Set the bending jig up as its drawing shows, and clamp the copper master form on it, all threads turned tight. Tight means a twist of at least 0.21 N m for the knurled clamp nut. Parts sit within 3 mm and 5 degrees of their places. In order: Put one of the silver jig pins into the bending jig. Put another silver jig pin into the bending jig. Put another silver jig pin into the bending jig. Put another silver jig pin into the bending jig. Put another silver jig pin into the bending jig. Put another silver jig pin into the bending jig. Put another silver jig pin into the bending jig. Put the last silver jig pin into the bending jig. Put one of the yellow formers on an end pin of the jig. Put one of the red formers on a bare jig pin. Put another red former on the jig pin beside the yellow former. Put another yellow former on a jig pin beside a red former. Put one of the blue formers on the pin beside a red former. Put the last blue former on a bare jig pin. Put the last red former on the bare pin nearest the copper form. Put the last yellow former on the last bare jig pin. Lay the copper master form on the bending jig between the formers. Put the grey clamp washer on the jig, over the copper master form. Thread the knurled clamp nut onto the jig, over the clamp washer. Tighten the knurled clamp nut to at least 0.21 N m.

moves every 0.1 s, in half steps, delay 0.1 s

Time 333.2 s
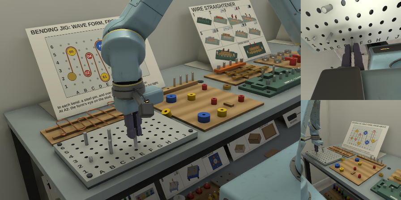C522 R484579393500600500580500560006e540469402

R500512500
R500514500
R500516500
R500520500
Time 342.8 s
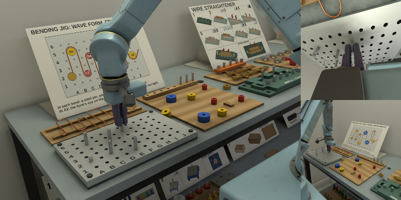C522 R474583417500600500580500560006e535478415

R500508500
hold
hold
R500502500500500500510
R500502500500500500509
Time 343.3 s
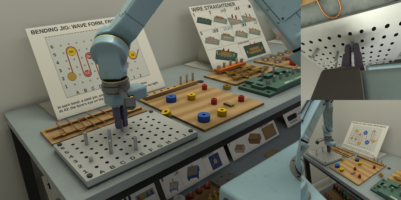C522 R474584417500600500580500560006e534478416

hold
hold
hold
hold
R498494499
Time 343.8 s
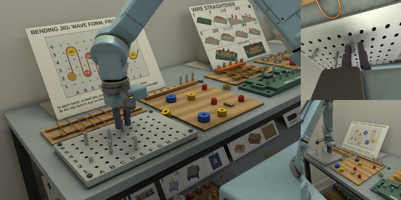C522 R474585417500600500580500560016e534478416

R498486499
R499474497
R501464503
R514462527
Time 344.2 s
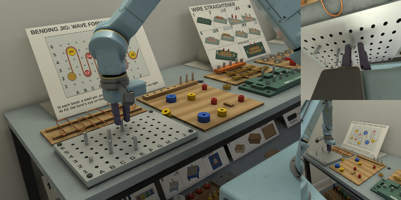C522 R474582417500600500580500560016e535477415

R528466553
R540478575
R545488586
R550496590
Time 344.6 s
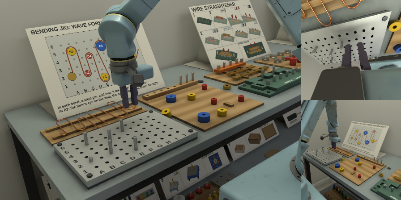C522 R480574429500600500580500560016e543474417

R550498590
R550498590
R550498590e536506540
R549496592
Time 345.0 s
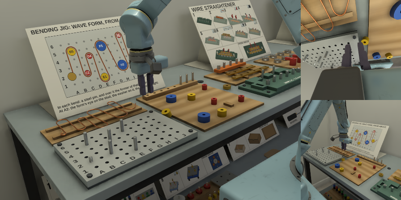C522 R491574449500600500580500560016e551473424

R549496592
R548498590
R548498590
R547496591500502500500
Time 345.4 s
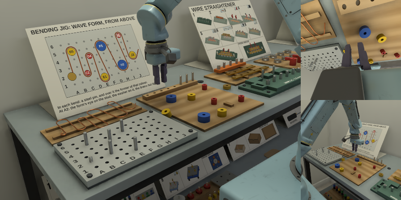C522 R501573469500600500580500560016e558475433

R548496590
R548498590
R548498590
R544500583
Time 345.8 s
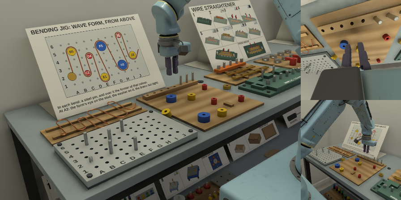C522 R512572489500600500580500559016e563479441

R539506572
R523514544
R511520519e508516520
R501514503
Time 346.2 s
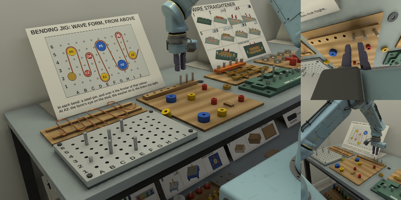C522 R519574502500600500581500559016e567484448

R500506500
R500500500
hold
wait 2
R500510500
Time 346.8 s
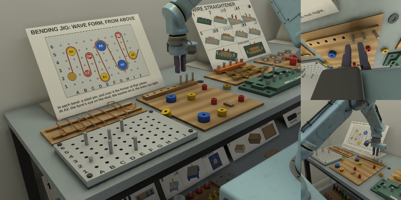C522 R519575502500600500581500559016e567485449

R500520500500498500500
R500530500
R502532501
R504530502
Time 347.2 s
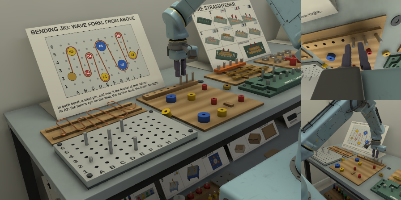C522 R519580502500600500580500560016e567487450

R505520504
hold
R502502501
R500500500500500500484
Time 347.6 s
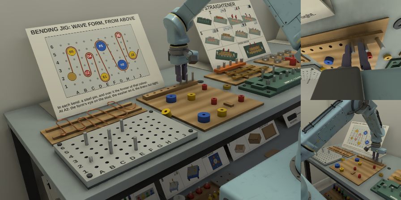C522 R520584503500600500580500560016e567489452

hold
hold
hold
hold
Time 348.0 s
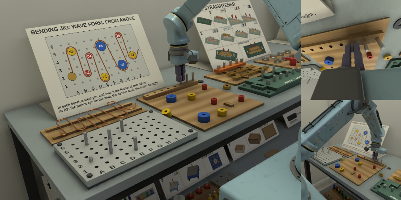C522 R520584503500600500580500560007e567489452

hold
hold
R500490500
R500478500
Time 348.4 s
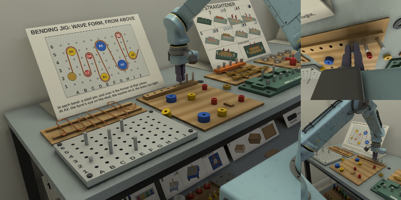C522 R520584503500600500580500560006e567489452

R500464500
R498454495
R493446472
R486446447
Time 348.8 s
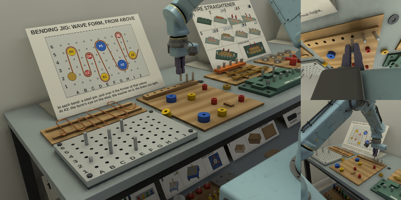C522 R519575502500600500580500560006e567486449

R478466421
R473488403
R472500396
R472500396
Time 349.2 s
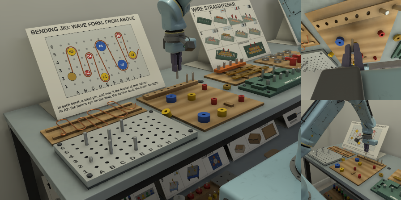C522 R514569483500600500580500560006e567476439

R472500396
R472498398
R473498398e492478456
R473500398
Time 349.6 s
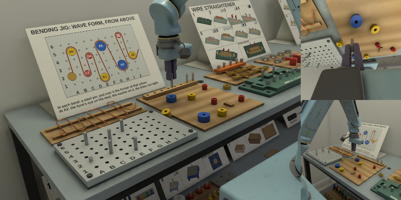C522 R508569461500600500580500560006e564470427

R474500397
R471500395
R472500396
R473500398
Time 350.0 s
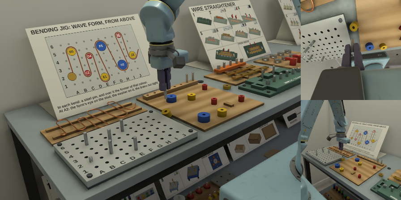C522 R503569438500600500580500560006e561466417

R473500398
R473504400
R478524416
R484542441
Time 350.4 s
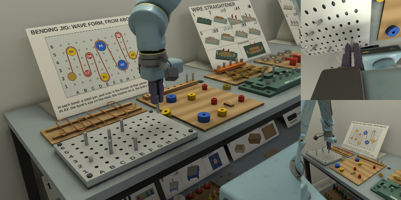C522 R497570418500600500580500560006e557464408

R490542466
R496530485
R501516498
R500506500
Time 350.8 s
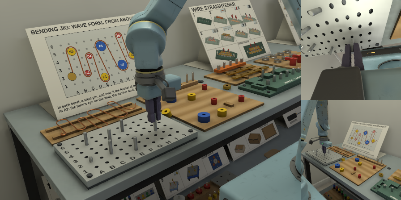C522 R495578410500600500580500560006e550466408

hold
hold
hold
R500506500
R500510500
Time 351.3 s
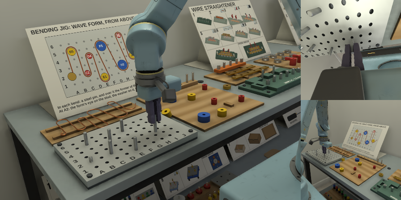C522 R495579410500600500580500560006e550467408

R498512499
R500512500
R500516500
R500516500
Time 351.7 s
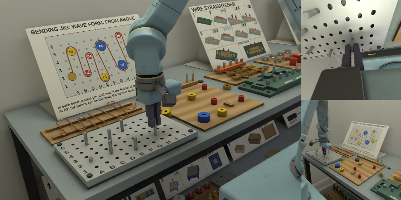C522 R495581409500600500580500560006e548468409

R500522500
R500522500
R500516500500500500500
hold
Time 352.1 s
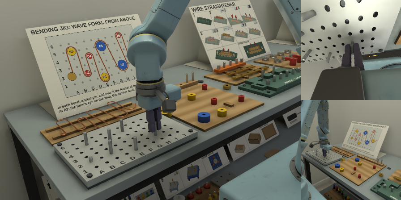C522 R495584410500600500580500560007e546469410

hold
R500500500500500500510
R500500500500500500509
hold
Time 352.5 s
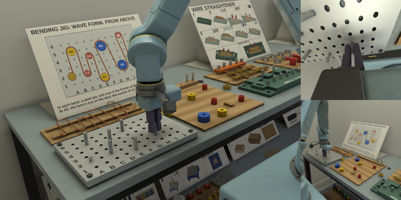C522 R495585410500600500580500560010e545469410

hold
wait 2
R498494499
R498486499
R499474497e518490500
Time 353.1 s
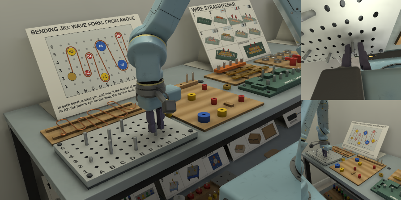C522 R495584410500600500580500560016e545469410

R499464502
R508462530
R519466562
R527478586
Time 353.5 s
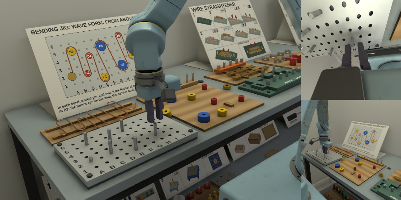C522 R495577412500600500580500560016e551466409

R530490599
R531496602
R533498602
R535498603
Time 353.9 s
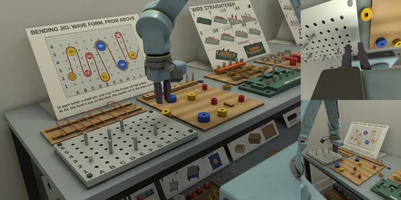C522 R502574432500600500580500560016e558466416

R533498602
R532496604
R531498602
R533498602
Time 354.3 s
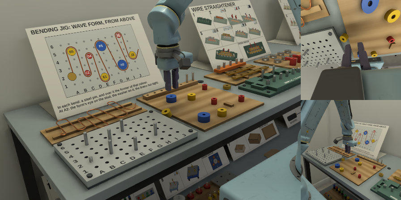C522 R508573452500600500580500560016e563469425

R533498602e524526552
R533496602
R532498604
R531498602
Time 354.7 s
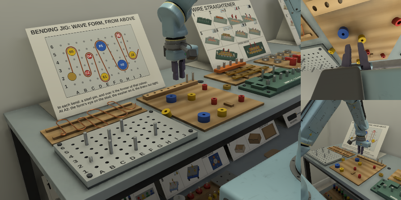C522 R515573474500600500580500560016e568474436

R531498602
R530500594
R526504584
R516514554
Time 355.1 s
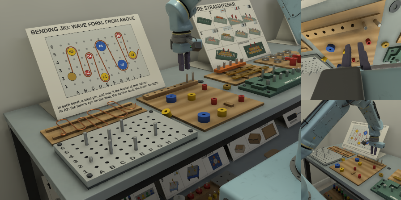C522 R523572499500600500580500560016e570482446

R505520522
R500516504
hold
hold
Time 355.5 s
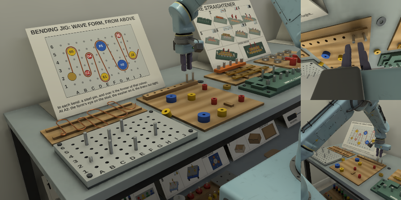C522 R525575507500600500580500560016e571486451

R500500500
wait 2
R500508500
R500518500500502500500
R500530500
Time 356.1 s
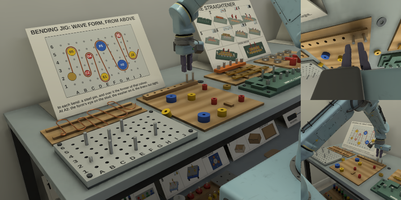C522 R525577507500600501580500560016e571486451

R500534500
R502528501
R504518502
R504510502
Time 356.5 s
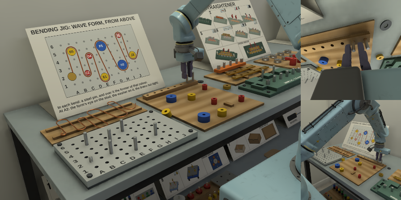C522 R525583507500600501581500559016e570489453

hold
hold
R500500500500500500484
hold
hold
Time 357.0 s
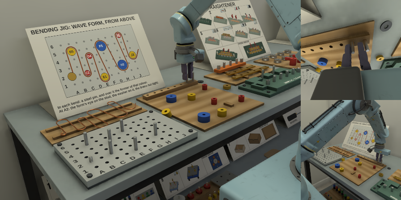C522 R526584507500600501581500559015e570490453

hold
hold
hold
R500488500
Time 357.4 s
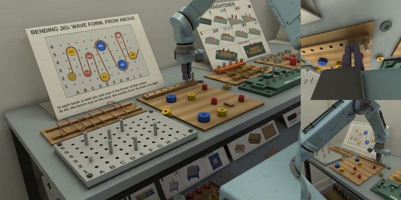C522 R526584507500600500581500559006e570490453

R500476500
R500464500
R497456496
R487446476
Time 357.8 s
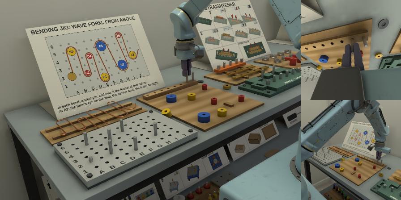C522 R526580507500600501581500559006e570488452

R472446451
R460468427e492466461
R452490415
R449500409
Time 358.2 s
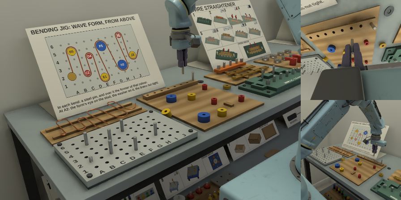C522 R520569497500600501581500559006e569480444

R448500406
R448500404
R449498407
R448500406
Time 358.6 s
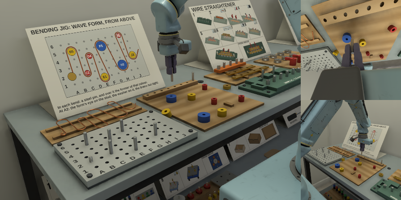C522 R509569477500600501581500559006e564475435

R448500406
R449500409
R449498409
R449500409
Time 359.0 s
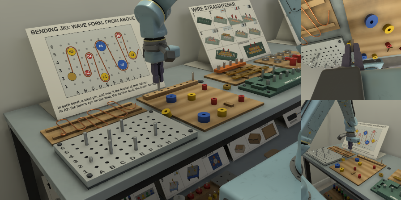C522 R499569459500600501581500559006e558472426

R450506410
R459524425e467508486
R470540443
R483540470
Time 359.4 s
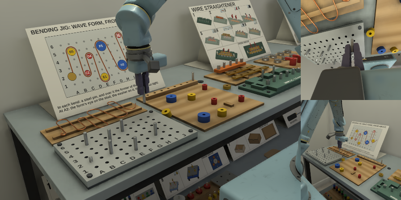C522 R487572437500600500580500559006e550471420

R494532486500498500500
R499518497
hold
R499500502
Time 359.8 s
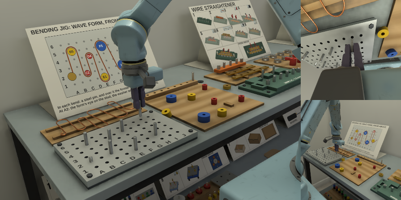C522 R485579433500600500580500560006e546474421

R499500502
hold
hold
R502504501
R501510503
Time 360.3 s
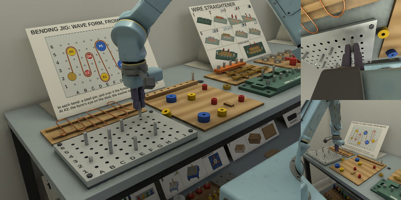C522 R485579433500600500580500560006e546474421

R501514503
R500514500
R500514500
R500516500
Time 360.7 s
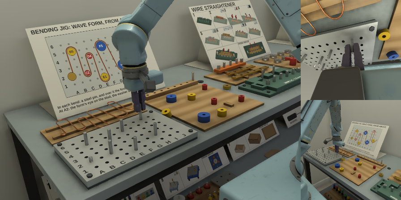C522 R485581434500600500580500560006e544475422

R500516500
R500512500
R500508500
hold
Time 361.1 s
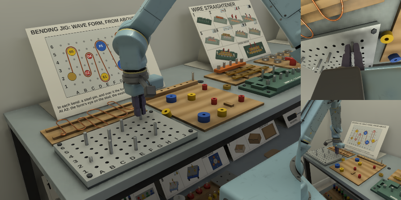C522 R485584434500600500580500560006e543477423

hold
R500502500500500500510
R500502500500500500509
hold
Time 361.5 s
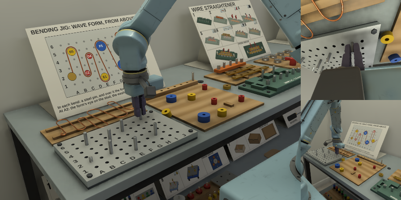C522 R485585434500600500580500560009e543477423

hold
hold
hold
R500494500
R498486499
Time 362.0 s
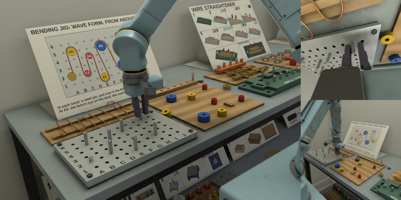C522 R485585434500600500580500560016e543477423

R496474498
R501466503
R516460527
R533464556
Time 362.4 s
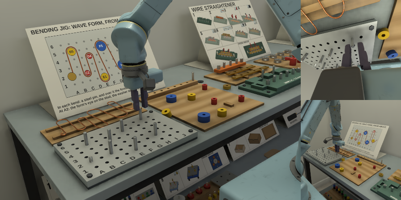C522 R485580434500600500580500560016e545475422

R547476578
R553490588
R555496593
R555498593e540508541
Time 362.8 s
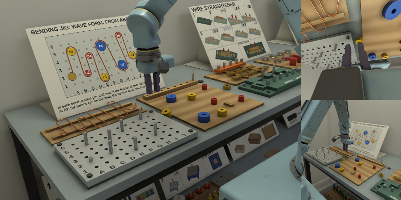C522 R496574451500600500580500560016e554473425

R555496593
R558496592500502500500
R556498591
R555498593
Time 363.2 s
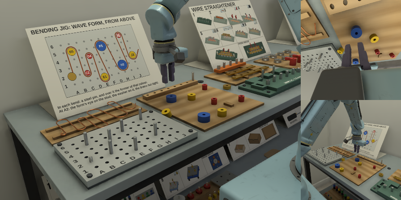C522 R508573472500600500580500559016e562474434

R555496593500500500500
R556496591
R555496593
R555498593
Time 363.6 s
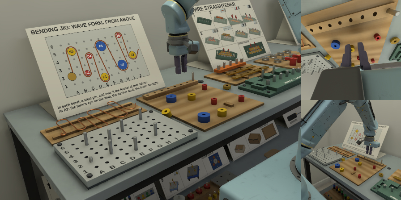C522 R520572492500600500580500559016e568478442

R551500587
R544504574
R528514549
R512520521
